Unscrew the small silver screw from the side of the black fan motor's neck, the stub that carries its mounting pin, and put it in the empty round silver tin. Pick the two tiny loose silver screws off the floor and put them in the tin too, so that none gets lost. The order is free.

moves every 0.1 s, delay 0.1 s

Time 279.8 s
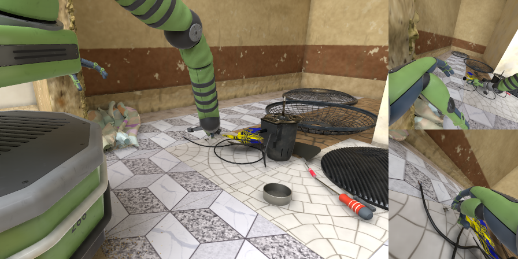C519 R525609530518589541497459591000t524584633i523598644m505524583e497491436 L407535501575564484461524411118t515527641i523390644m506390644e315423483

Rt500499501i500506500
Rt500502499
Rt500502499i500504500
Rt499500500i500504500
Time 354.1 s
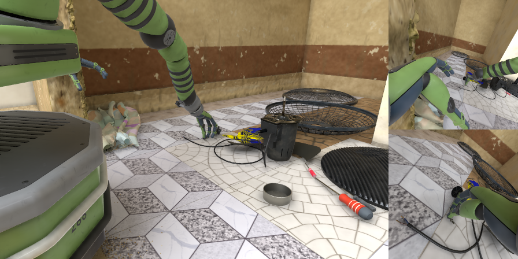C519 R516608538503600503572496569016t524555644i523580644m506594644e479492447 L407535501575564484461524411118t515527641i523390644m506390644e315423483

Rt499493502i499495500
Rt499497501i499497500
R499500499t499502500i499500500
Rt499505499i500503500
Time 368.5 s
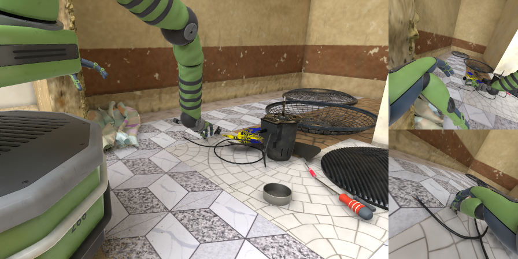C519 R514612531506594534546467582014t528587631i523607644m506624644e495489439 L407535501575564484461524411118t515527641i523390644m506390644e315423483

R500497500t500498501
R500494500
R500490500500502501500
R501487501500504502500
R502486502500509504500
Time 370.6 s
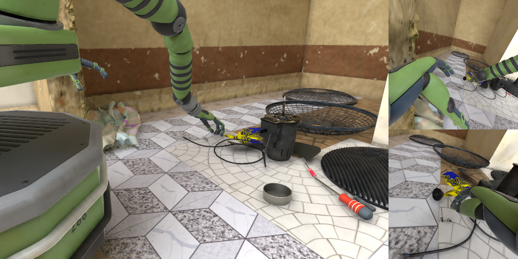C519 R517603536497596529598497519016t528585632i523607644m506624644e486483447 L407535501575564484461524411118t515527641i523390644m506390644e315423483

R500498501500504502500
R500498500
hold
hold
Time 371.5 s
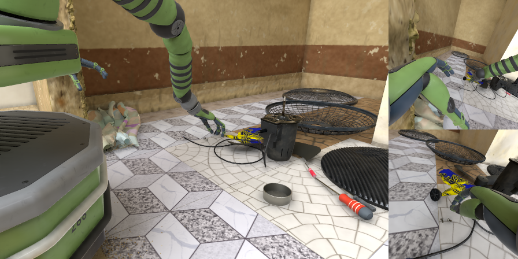C519 R517603537496596529599500512028t526573638i523599645m506633642e486484447 L407535501575564484461524411118t515527641i523390644m506390644e315423483

Rt499488504i500483499m499511496
Rt499493501i499488498m500508497
Rm500507498
Rm500507497
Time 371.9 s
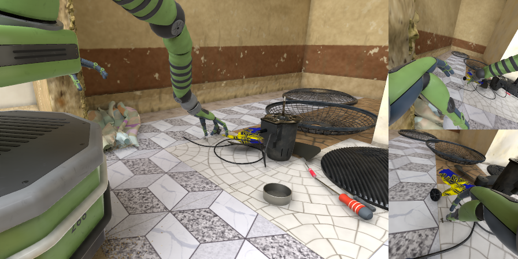C519 R517603537496596529599500512045t524553646i524579644m505647636e486484447 L407535501575564484461524411118t515527641i523390644m506390644e315423483

Rt499494500m500506498
Rt499493500m500506498
Rm500506498
Rm500504498
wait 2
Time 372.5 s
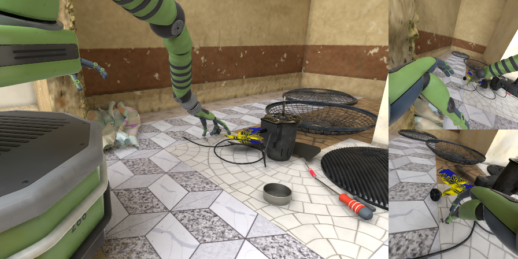C519 R517603537496596529599500512060t523543646i523577644m505659632e486484447 L407535501575564484461524411118t515527641i523390644m506390644e315423483

R501502499501499501500
R502505500502499503500
R502508499
R501509500
R499509499
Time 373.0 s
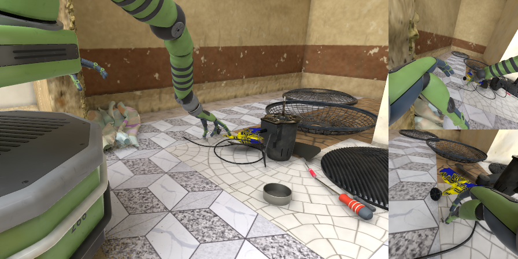C519 R517604537494595530599502513060t523543646i523577644m505659631e486486446 L407535501575564484461524411118t515527641i523390644m506390644e315423483

R500508500
R500506500
R500504500
hold
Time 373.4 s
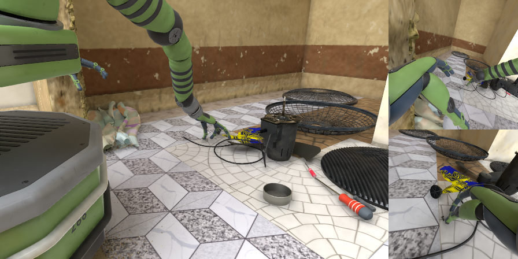C519 R517608537493595530599503513060t523543646i523577644m505659631e484489446 L407535501575564484461524411118t515527641i523390644m506390644e315423483

R500500500500500500500
hold
hold
R500499499
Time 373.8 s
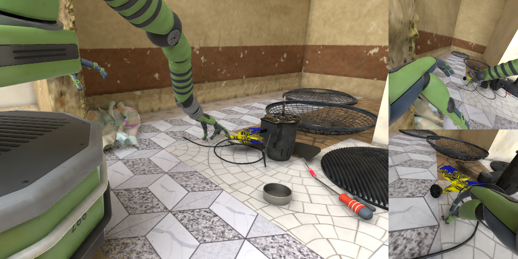C519 R517608537493595530599503513060t523543646i523577644m505659631e483490445 L407535501575564484461524411118t515527641i523390644m506390644e315423483

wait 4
R500499499
hold
hold
hold
Ri502497501
hold
hold
Ri501497501
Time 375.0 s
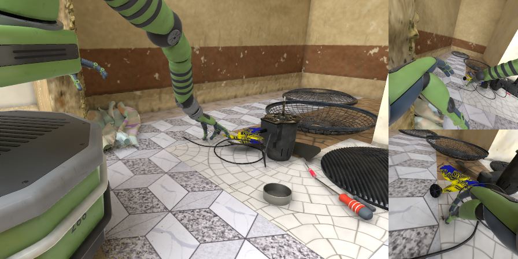C519 R517608537493595530599503513059t523543646i525575645m505659631e484490445 L407535501575564484461524411118t515527641i523390644m506390644e315423483

hold
Ri500497501
Ri499496500
R499499499
hold
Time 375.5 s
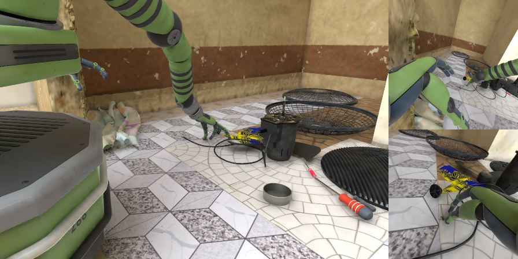C519 R517608537493595530599503513058t523543646i525572646m505659631e484490445 L407535501575564484461524411118t515527641i523390644m506390644e315423483

hold
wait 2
R500498499
hold
hold
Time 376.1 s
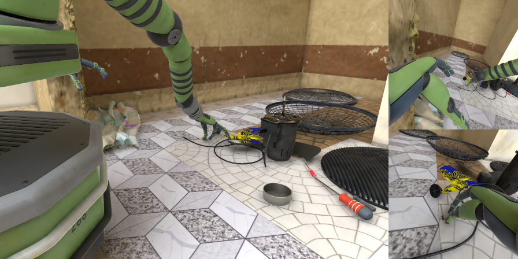C519 R517608536493595530599503513057t523543646i525570646m505659631e484490445 L407535501575564484461524411118t515527641i523390644m506390644e315423483

Ri500499500
Ri500498500
hold
Ri500499500
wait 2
R499498500500505500500
R498498500500509500500
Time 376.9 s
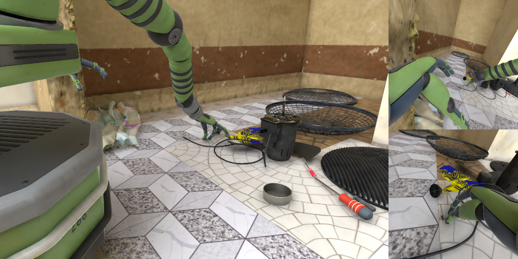C519 R517608536493595530599503513055t523543646i525567646m505659631e484490445 L407535501575564484461524411118t515527641i523390644m506390644e315423483

R498499500500509500500
hold
hold
hold
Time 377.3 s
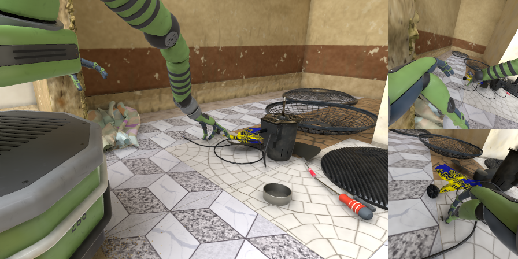C519 R517608536495595531600503505055t523543646i525567646m505659631e482491446 L407535501575564484461524411118t515527641i523390644m506390644e315423483

hold
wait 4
Ri499495499
Ri499494499
hold
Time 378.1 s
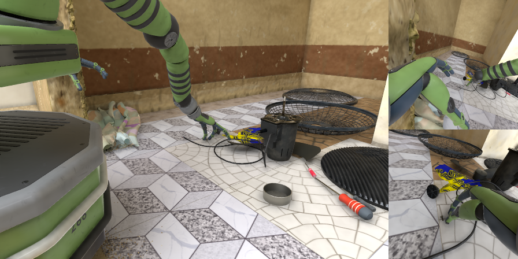C519 R517608536496595531600503505055t523543646i525566645m505659631e481492446 L407535501575564484461524411118t515527641i523390644m506390644e315423483

Ri499495499
Rt501503499i499494498
Rt501504499i498494498
Ri498494498
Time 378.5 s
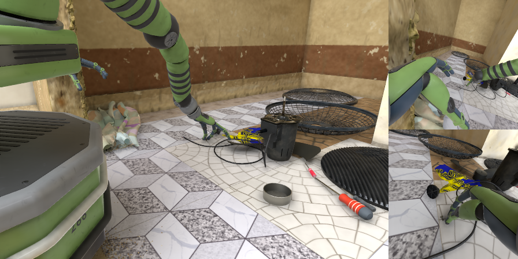C519 R517608536496595531600503505053t523542646i523560644m505659631e481492446 L407535501575564484461524411118t515527641i523390644m506390644e315423483

hold
Ri500496499
Rt500503499
hold
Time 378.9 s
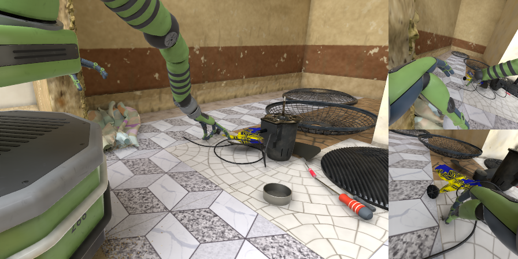C519 R517608536496595531600503505051t523542646i522558643m505659631e482491446 L407535501575564484461524411118t515527641i523390644m506390644e315423483

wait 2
R500497499t500501501i500502501
R500495500t500502501i501504501
R500492500t499502502i501505502
R499490500t499503501i501503501
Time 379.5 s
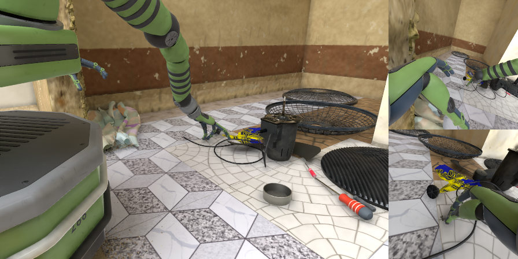C519 R517608536496595531600503505053t523542646i523560644m505659631e482491446 L407535501575564484461524411118t515527641i523390644m506390644e315423483

R496488499t499500500i500499500
R494487499t500499499
R494489499i499497499
hold
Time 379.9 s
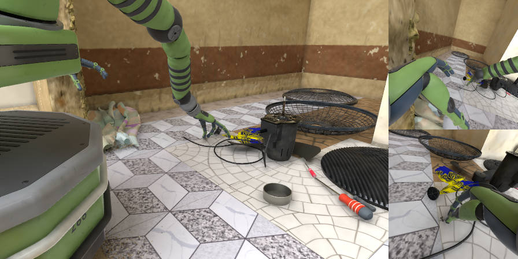C519 R517605536496595531600503505051t522544647i524562645m505659631e484487447 L407535501575564484461524411118t515527641i523390644m506390644e315423483

hold
hold
hold
R501499500
R502500500
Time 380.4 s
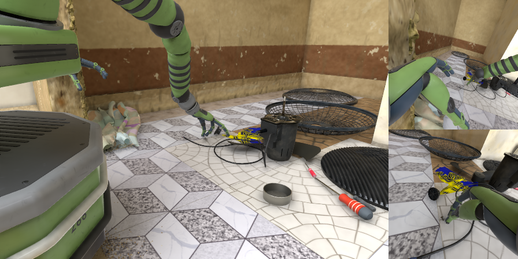C519 R515603536496595531600503505051t523543646i523560644m505659631e485484447 L407535501575564484461524411118t515527641i523390644m506390644e315423483

hold
R500500499
R496499499
R492498498
